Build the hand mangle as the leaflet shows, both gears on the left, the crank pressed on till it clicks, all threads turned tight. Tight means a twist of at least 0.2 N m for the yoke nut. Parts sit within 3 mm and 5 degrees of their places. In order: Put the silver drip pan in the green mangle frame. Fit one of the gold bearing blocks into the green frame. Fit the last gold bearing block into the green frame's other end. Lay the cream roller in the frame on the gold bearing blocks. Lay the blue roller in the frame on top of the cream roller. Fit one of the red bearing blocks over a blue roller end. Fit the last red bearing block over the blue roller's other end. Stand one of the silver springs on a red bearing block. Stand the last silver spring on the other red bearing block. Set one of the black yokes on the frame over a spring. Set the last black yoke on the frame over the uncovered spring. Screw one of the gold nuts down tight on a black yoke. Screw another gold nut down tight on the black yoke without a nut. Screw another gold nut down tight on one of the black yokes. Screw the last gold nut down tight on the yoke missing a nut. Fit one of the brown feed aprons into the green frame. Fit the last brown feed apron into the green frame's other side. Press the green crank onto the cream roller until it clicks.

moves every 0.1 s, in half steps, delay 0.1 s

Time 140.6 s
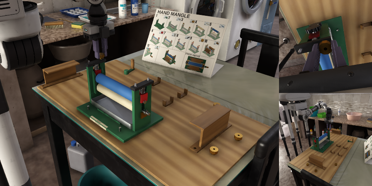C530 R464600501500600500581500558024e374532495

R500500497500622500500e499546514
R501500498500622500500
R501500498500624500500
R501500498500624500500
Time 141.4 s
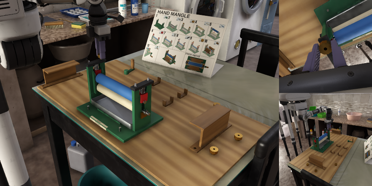C530 R464600501500600500540500408024e374548499

R501500498500624500500
R501500498500624500500
R501500498500624500500e500498500
R501500498500624500500
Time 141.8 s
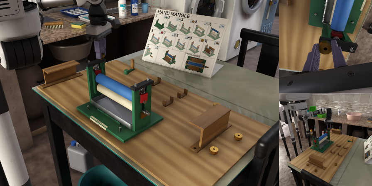C530 R464600501500600500454500411024e375555501

R502500497501622498500e500506500
R502500497501622498500
R502500497500622500500e498490499
R501500498500624500500
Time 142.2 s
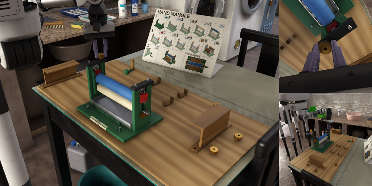C530 R464600501500600500402500480024e375556501

R501500498500624500500
R501500498500622500500e498492499
R502500497500616500500e497482498
R502500497500600500500
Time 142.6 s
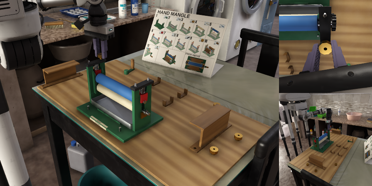C530 R464600501500600500423500564024e375555500

R501500498500576500500
R501500498500540500500
hold
hold
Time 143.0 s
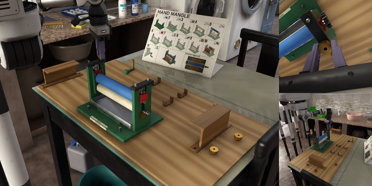C530 R464600501500600500458500591024e375556501

R501500498500500500511
hold
hold
hold
R500500500500496500500
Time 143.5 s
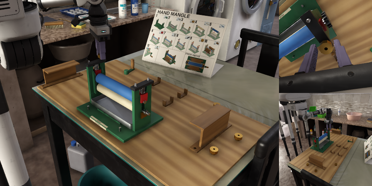C530 R464600501500600500459500591035e375556501

R500500500500472500500
R500500500500442500500
R500500500500412500500
R500500500500390500500
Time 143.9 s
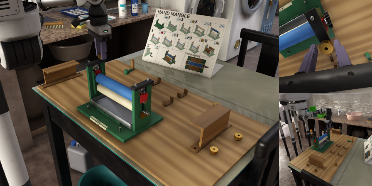C530 R464600501500600500441500581035e375554500

R500500500500380500500
R498500499498378499500
R499500502498378499500
R499500502500378500500
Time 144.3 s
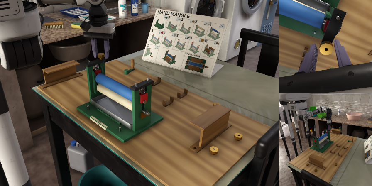C530 R464600501500600500401500510035e374548499

R500500500500378500500
R500500500500378500500
R498500499500378500500
R498500499500378500500
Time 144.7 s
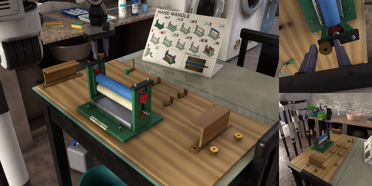C530 R464600501500600500430500429035e374541497

R500500500500378500500
R500500500500378500500e501484496
R500500500500378500500e500492497
R500500500501378498500e500494497
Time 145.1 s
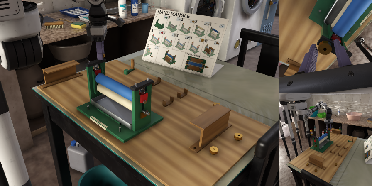C530 R464600501500600500511500401035e375534495

R500500500500378500500e498500499
R500500500500378500500e500494497
R500500500500378500500e499506502
R500498500500378500500
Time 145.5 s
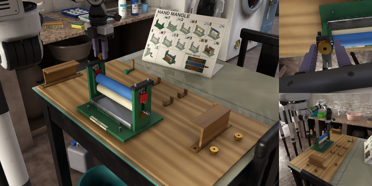C530 R464600501500600500584500446035e375533495

R500500500500378500500e499506502
R499500502500376500500e500502500
R500500500500378500500e499504502
R500500500500380500500e500500500
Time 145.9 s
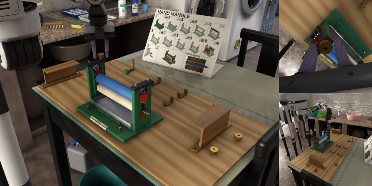C530 R464600501500600500595500532035e374534495

R500500500500392500500
R500500500500408500500e503478492
R500500500500442500500
R500500500500478500465
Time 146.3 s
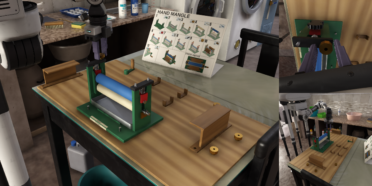C530 R464600501501600500544500590035e374531494

R500500500
hold
hold
hold
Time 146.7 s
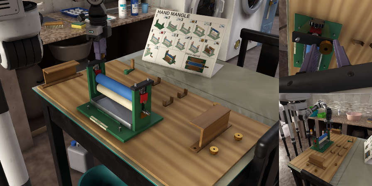C530 R464600501501600500535500594026e375530494

hold
hold
R500500497499526502500
R500500497499560502500
R500500497500590500500
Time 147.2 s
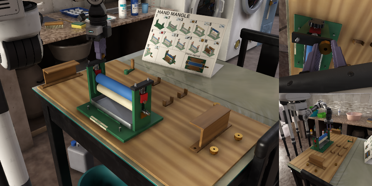C530 R464600501500600500541500591024e375531494

R500500497500612500500
R500500497500622500500e499548514
R501500498500624500500
R501500498500624500500
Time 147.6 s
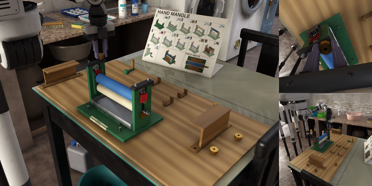C530 R464600501500600500592500539024e374538496

R501500498500624500500
R501500498500624500500
R501500498500624500500
R501500498500624500500e503540510
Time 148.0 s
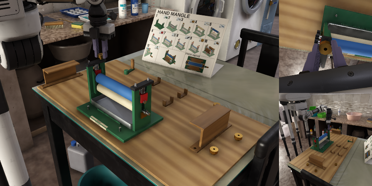C530 R464600501500600500588500453024e374546498

R501500498502624501500
R501500498502624501500
R501500498500624500500
R501500498500624500500
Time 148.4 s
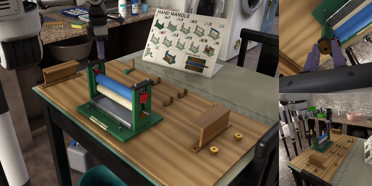C530 R464600501500600500519500402024e375553500

R501500498500624500500e498492499
R501500498500624500500
R501500498500624500500
R501500498500624500500e502506501
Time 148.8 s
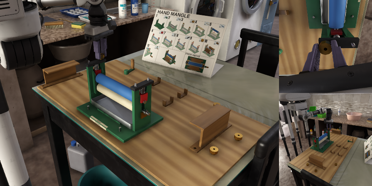C530 R464600501500600500435500424024e375554500

R501500498500624500500e497486498
R501500498500622500500
R501500498500622500500
R501500498500622500500e500498500
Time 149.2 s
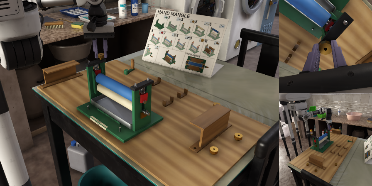C530 R464600501500600500400500503024e375555500

R501500498501622498500e500490497
R501500498501610498500
R501500498500592500500
R501500498500556500500
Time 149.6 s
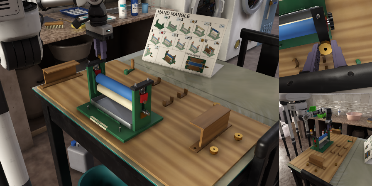C530 R464600501500600500437500577024e375555500

R501500498500522500500
hold
hold
R501500498500500500511
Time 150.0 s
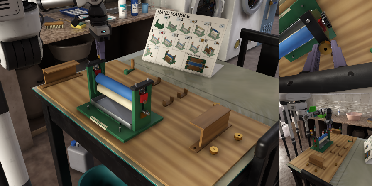C530 R464600501500600500458500591024e375557501

hold
hold
hold
R500500500500488500500
R500500500500458500500
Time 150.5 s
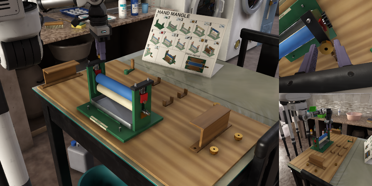C530 R464600501500600500459500591035e375557501

R500500500500424500500
R500498500500398500500
R500500500500384500500
R500500500500380500500
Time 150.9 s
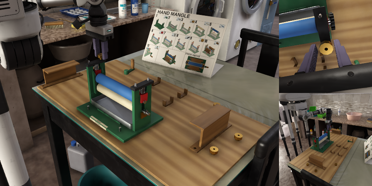C530 R464600501500600500421500561035e375554500

R500500500500378500500
R500500500500378500500
R499500502500378500500
R499500502498378499500
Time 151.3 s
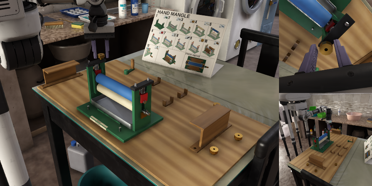C530 R464600501500600500403500477035e374547499

R500500500500378497500
R498500499500378500500
R498500499500378500500
R500500500500378500500
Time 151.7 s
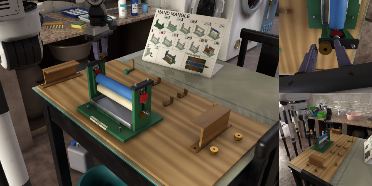C530 R464600501500600500457500410035e374539497

R500500500500378500500e503468490
R500500500500378500500e501492498
R500500500500378500500
R500500500500378500500e499506502
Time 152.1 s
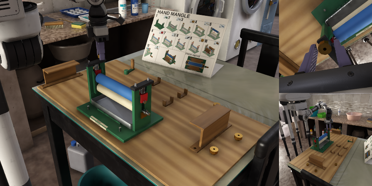C530 R464600501500600500543500410035e374534495

R500500500500378500500e500502500
R500500500500378500500e498510503
R499500502500378500500e500500500
R500500500500378500500e500502500
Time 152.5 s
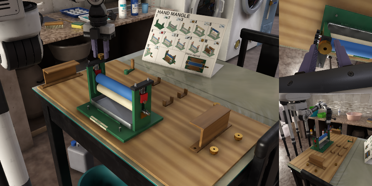C530 R464600501500600500597500477035e374534495

R500500500500378500500e500502500
R500500500500378500500
R500500500500384500500e503470490
R500500500500398500500
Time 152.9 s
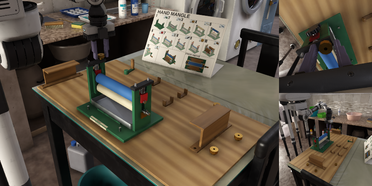C530 R464600501500600500579500561035e374533495

R500500500500424500500e502492497
R500500500500462500500
R500500500500490500465
hold
